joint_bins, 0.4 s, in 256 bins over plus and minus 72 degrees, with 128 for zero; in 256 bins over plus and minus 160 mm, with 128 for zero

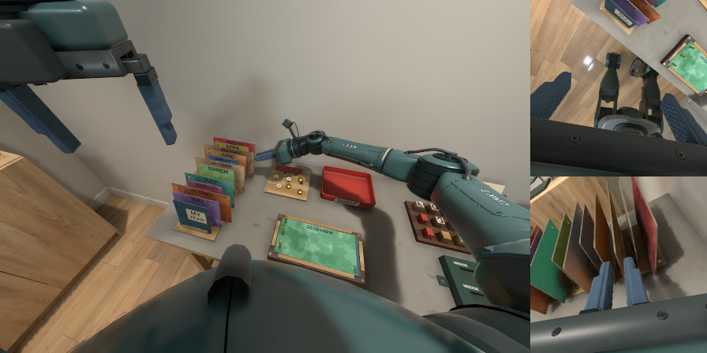R joints 67 34 -84 67 -37 37 -66, 605 -59 106, 28 87 -41, 89 -40 -24, 15. L joints 139 42 -100 113 -47 97 -109, 321 145 400, 0 0 -100, 0 -100 0, 110. Torso joints 399. Base. Head -8 47. Camera 108 -11 527, 68 -10 -73, -14 -99 0

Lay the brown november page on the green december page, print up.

127 121 128 121 127 127 127 35 128 128 128 128 128 128 128 255 128 128 128 128 128 128
